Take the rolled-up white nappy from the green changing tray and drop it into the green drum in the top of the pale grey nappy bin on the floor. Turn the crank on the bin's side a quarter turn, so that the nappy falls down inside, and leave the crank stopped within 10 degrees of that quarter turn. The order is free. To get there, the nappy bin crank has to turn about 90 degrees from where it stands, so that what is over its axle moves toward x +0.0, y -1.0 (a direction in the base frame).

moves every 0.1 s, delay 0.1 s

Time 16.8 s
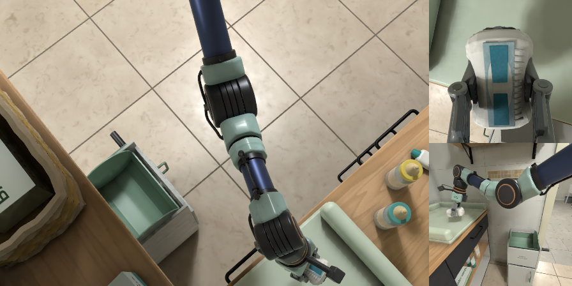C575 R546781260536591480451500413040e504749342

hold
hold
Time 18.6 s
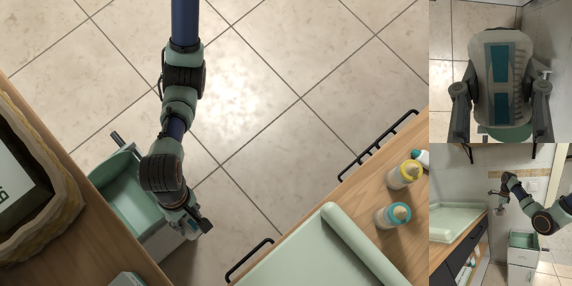C575 R478793285515595472432489427039e478776367

R458530517510504505500
R460532517511503504500
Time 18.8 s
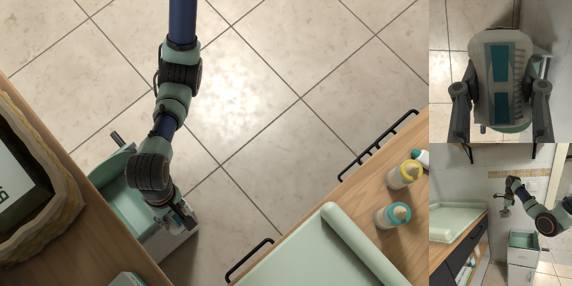C575 R469799288510597476431490428039e475777369

R461533517513503504500
R462533516513503503500
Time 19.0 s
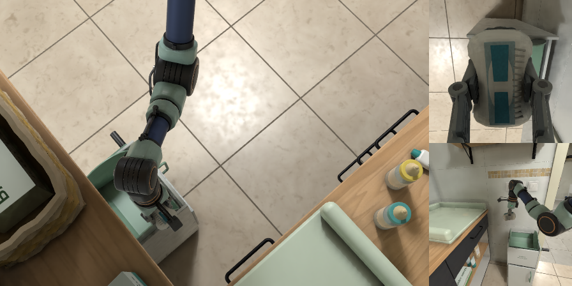C575 R460806292507598484429494429039e473777370

R463533515510503503500
R464536515506503503500
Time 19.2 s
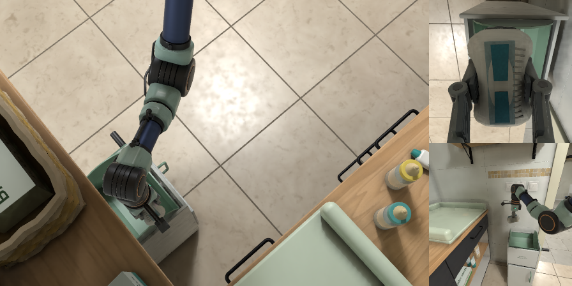C575 R452813295505600493428499431039e470777370

R469539512502503503500
R473544511501502503500
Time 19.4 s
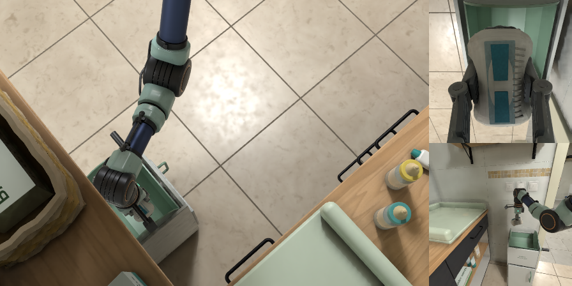C575 R445820299504600498427502432039e468777370

R480548508501502503500
R486551506
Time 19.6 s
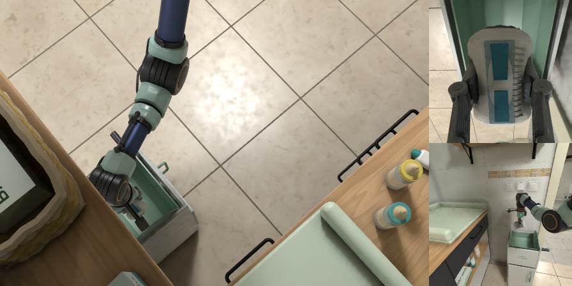C575 R439829301502600500425501433039e466777372

R492551503500501502500
R496552501
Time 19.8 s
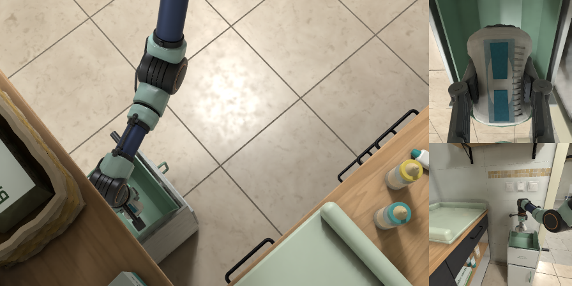C575 R435840302501600501425501434039e465777372

R499550499
R500549499
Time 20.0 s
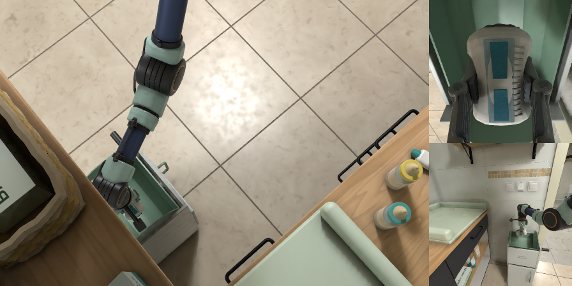C575 R434851303500600501424501435039e464775370

R500539499
R501527498
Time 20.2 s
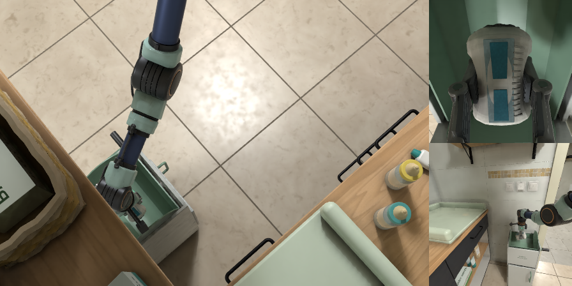C575 R434862303500600502424501435039e462772365

R501513498
hold
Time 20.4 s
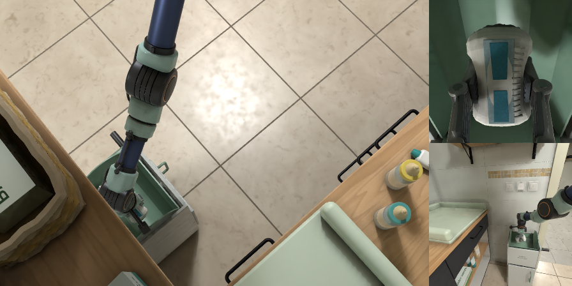C575 R434868303500600501424501435039e460767360

R500501500
hold
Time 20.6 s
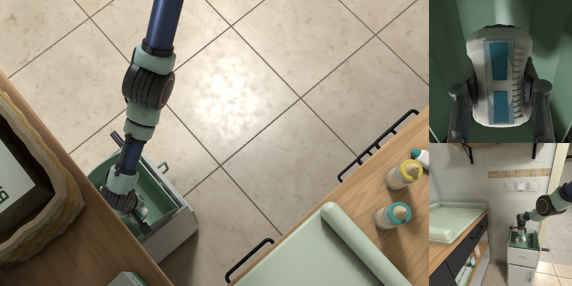C575 R434869302500600501424500435039e459766358

hold
R500500499500500500531
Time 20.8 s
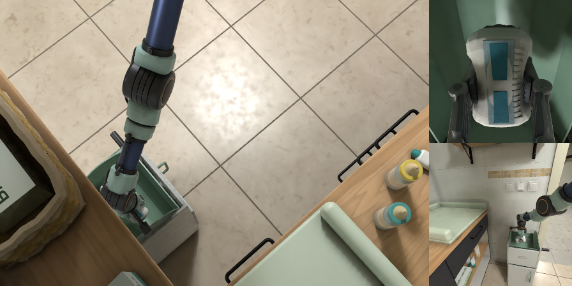C575 R435870303500600500424500435039e459766359

R500500500
hold
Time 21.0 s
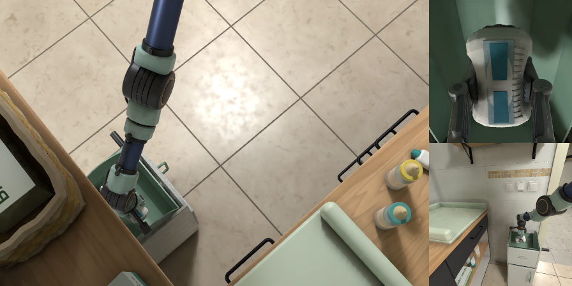C575 R435870303500600501424500435039e459765358

R500500501
hold
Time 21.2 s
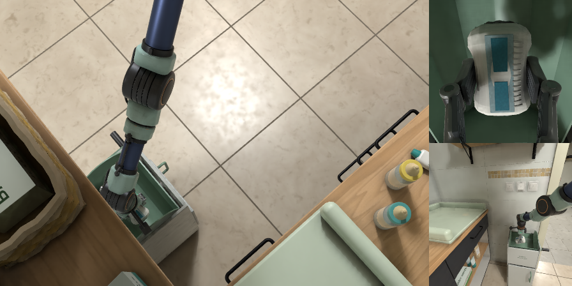C575 R435870302500600500424500435057e459766358

hold
hold
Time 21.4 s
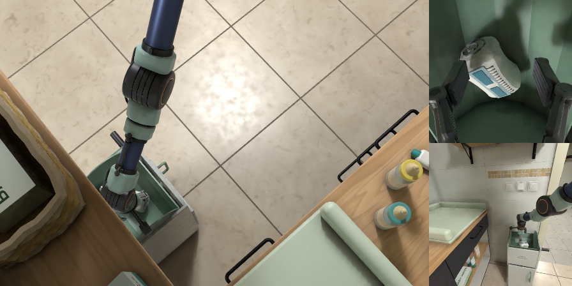C575 R434870302500600500424500435070e459766359

R500494501499500500500
R501485503498500501500
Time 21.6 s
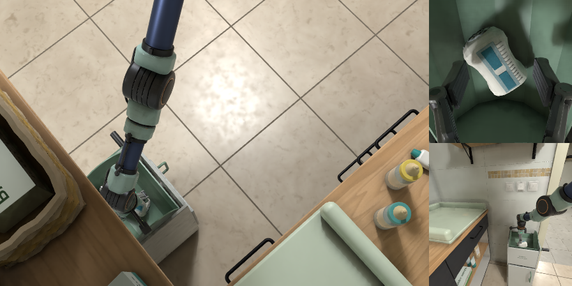C575 R435870303500600500424500435070e459766359

R503478508498500502500
R505467509498500503500
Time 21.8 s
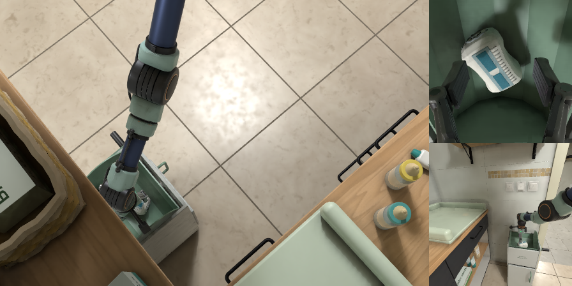C575 R434866303499600499424499435070e462772365

R505457512497500504500
R504454520496500505500
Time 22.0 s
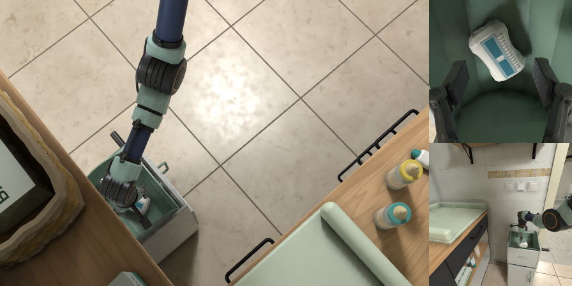C575 R435860305497600497424496435070e466778373

R502457528495500506500
R498467537494500507500
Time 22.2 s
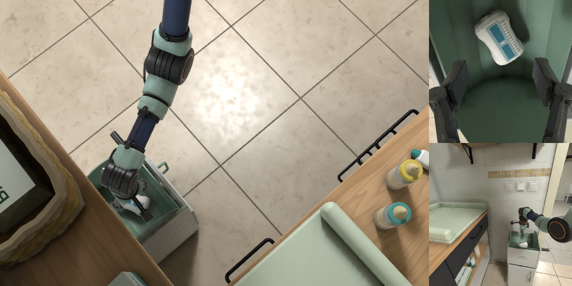C575 R436849309493600494425491435070e470783382

R495479546494500508500
R492489552494500509500
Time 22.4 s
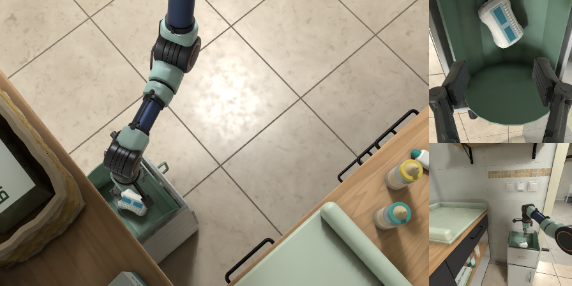C575 R436842316488599489425484435070e474786392

R491496552493500509500
R490499552493500509500
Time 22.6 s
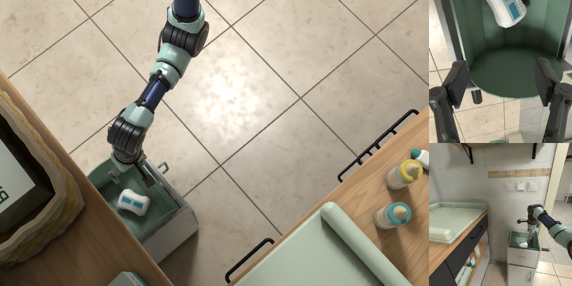C575 R435839327482597484427476436070e479789405

R490502554493500509500
R489508552492500509500
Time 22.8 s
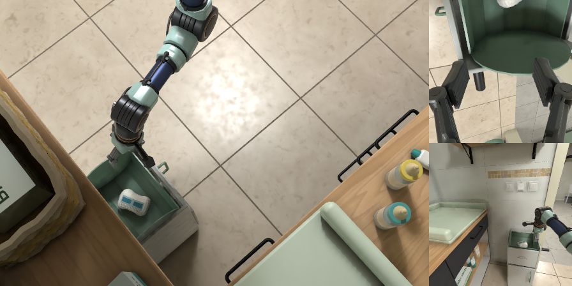C575 R432838338476595479428468438070e484790416

R487515549492500510500
R487526541493501510500
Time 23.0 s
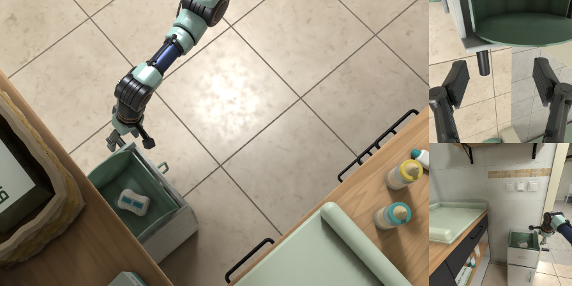C575 R430840348471592473431460440070e492789426

R488533531494501508500
R489531520495500507500
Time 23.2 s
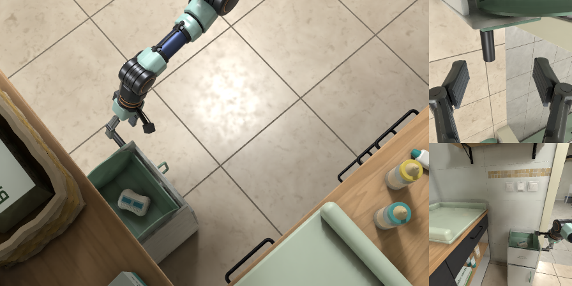C575 R427845358465588468433453442070e500786432

R492526513497500505500
R497515506
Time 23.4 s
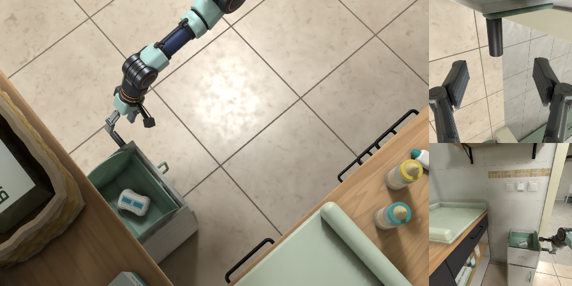C575 R425852362461585465436448444070e503786432

R499505502
hold
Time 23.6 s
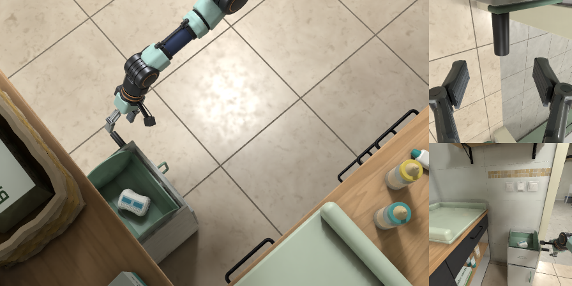C575 R424855363460584464437446445070e504786431

hold
R496510494500500500476
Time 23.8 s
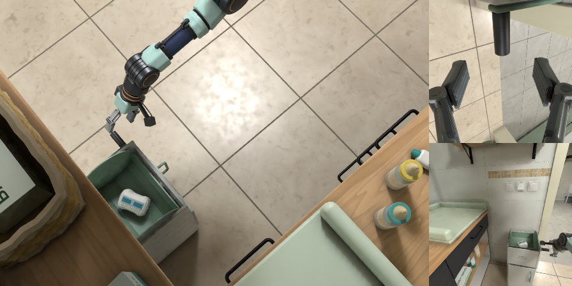C575 R424855364459584464437446445070e504786432

R492521487
R488527482
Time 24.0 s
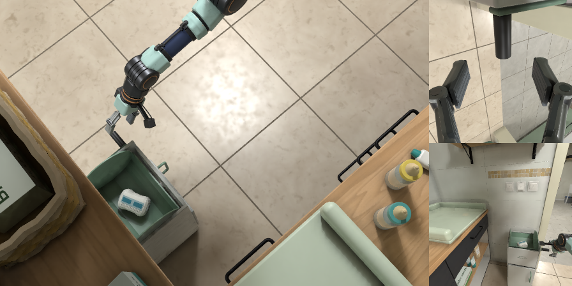C575 R423858362459584464437446445065e503786431

R488529482500501501500
R490526485
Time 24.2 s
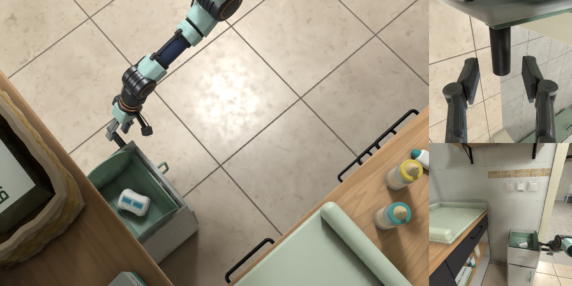C575 R420865358459584464437446445046e498787427

R492521488
R495512493
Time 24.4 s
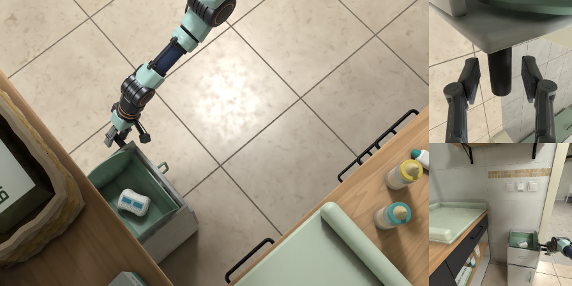C575 R418870355458584464437445445046e494789424

hold
hold
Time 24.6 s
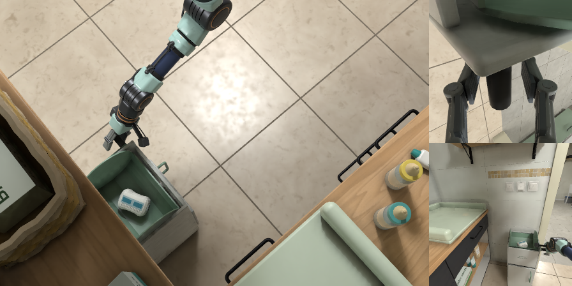C575 R417872353458584464437445445046e491789422

hold
R500500500500500500480
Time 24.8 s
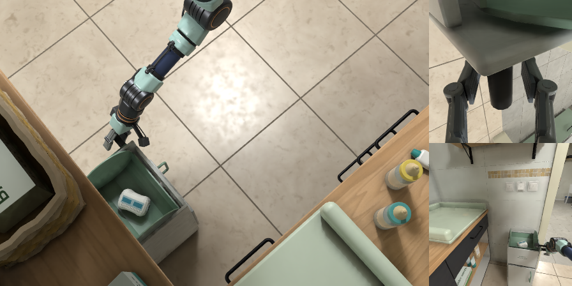C575 R417872354458584464437445445046e491789422

hold
hold
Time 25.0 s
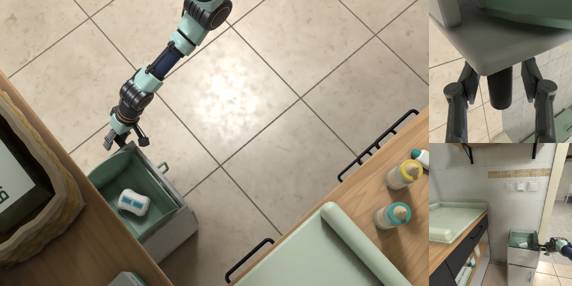C575 R417872354458584464437445445044e491789422

hold
hold
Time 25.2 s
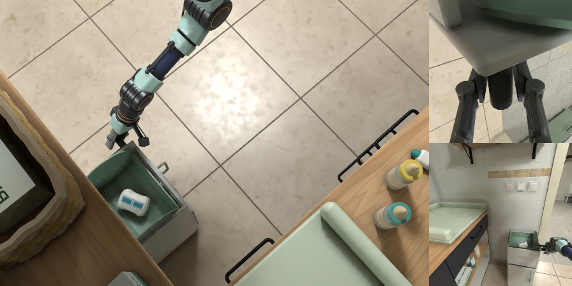C575 R417872354458584464437445445026e491789422

hold
R500499500
R501492501500500499500
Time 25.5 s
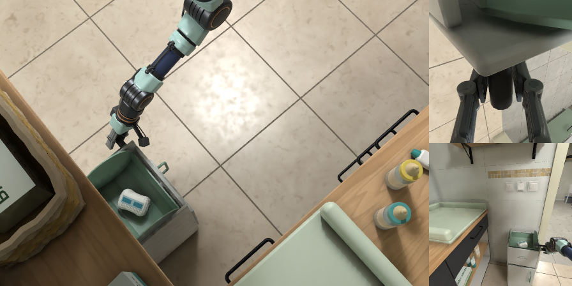C575 R417872354458584464437445445026e491789422

R502484502
R501477501
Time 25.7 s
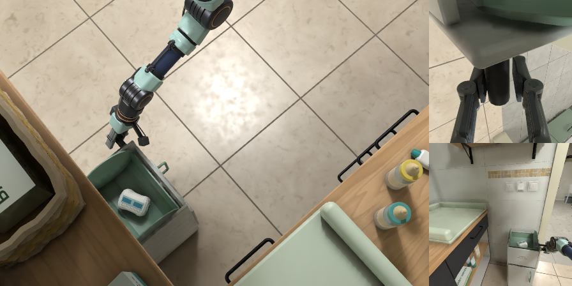C575 R418870354459584464436446445026e492789422

R497472498501499499500
R492468493505499494500
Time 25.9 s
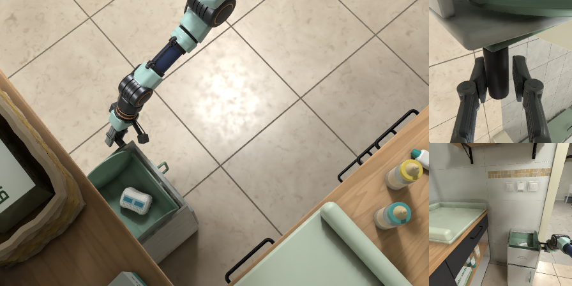C575 R418865354459584465436446445026e493789424

R487466489510500488500
R480466482512500486500
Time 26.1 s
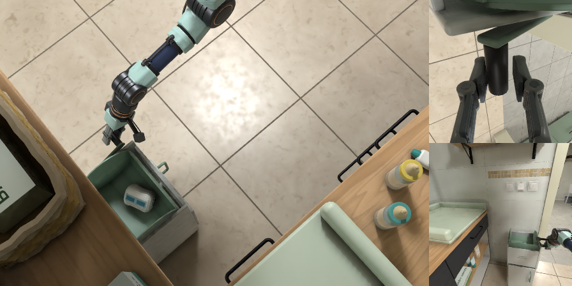C575 R417858354465588469433453442027e493789423

R474470477512500486500
R470478474512500486500
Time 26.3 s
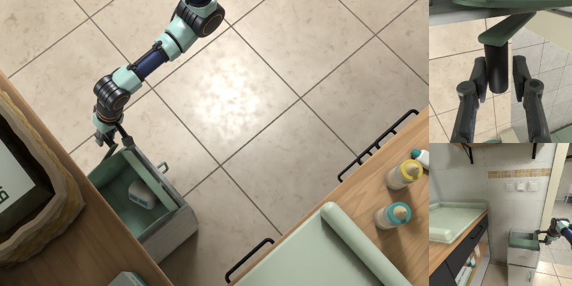C575 R413851350475594477429466438027e486790417

R470487474513500486500
R476495479513501486500
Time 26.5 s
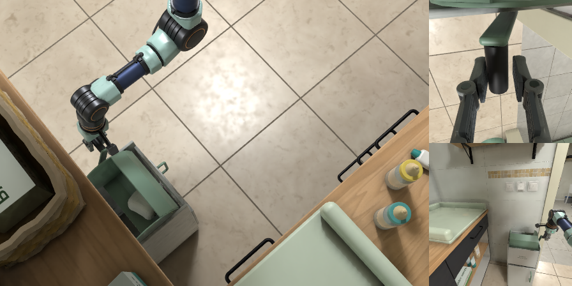C575 R407847345485598486426479436027e475789407

R483499485512501486500
R491500492507500491500
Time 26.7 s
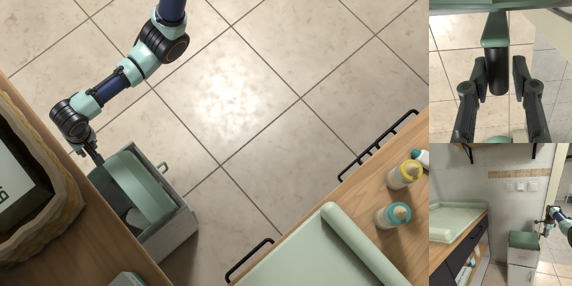C575 R403846341495600496425494435027e464786397

R497500497
hold
